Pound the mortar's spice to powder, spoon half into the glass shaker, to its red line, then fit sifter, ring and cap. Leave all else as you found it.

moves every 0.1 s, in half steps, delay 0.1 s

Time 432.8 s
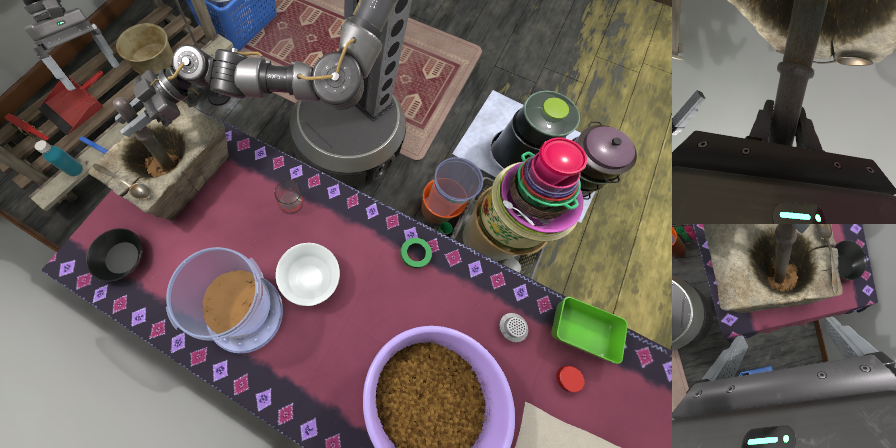C569 R355667405527585455449473418110e404627478 L378664369418535454549500413029e502643383

L504468451e490478494
L501654512e501562535
L504680555e500580546
L511498555e494514510
L516314523e485440473
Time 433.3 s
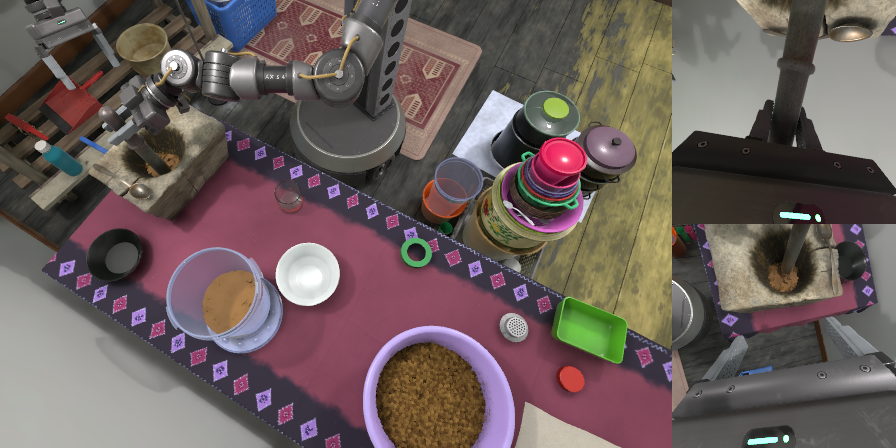C569 R355667405527585455449473418110e404627478 L377665362418535455549502413030e502644383

L518320506e481438474
L518466520e494490500
L510652530e509556527
L494706533e498574546
L464542512e460508527
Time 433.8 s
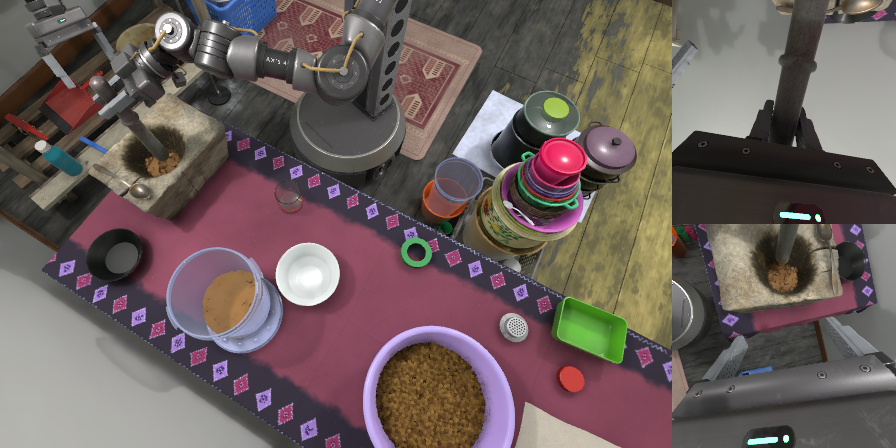C569 R355666406527585455449473418110e404627478 L380651367418535454549501413029e502640381

L436334484e419420505
L428310472e410406505
L448424483e435450520
L503626510e495546528
L547698522e538590525
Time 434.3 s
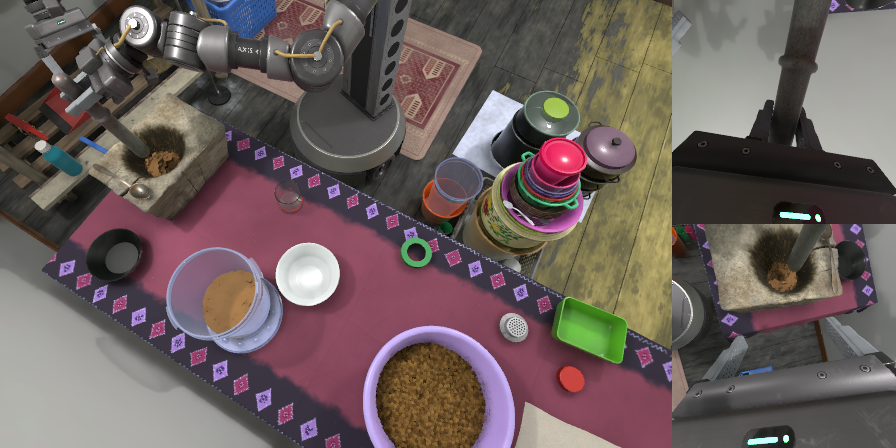C569 R355666406527585455449473418110e404627478 L366643364418535454549500413029e489633385

L557548520e539536492
L535336507e509452464
L516306500e486436471
L516426506e497478490
L527638516e527556516
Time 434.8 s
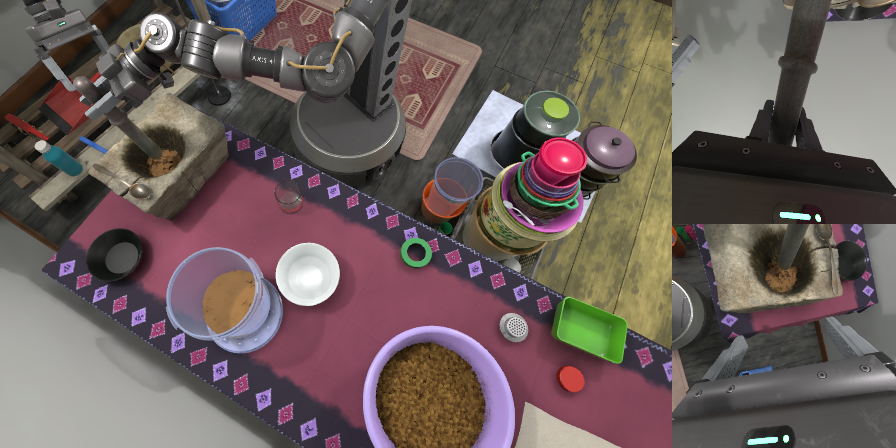C569 R355667405527585455449473418110e404627478 L373641366418534454549501413029e495635382

L530716519e529584532
L500560537e487524522
L457328555e428442511
L437308567e408428520
L450420555e433466528
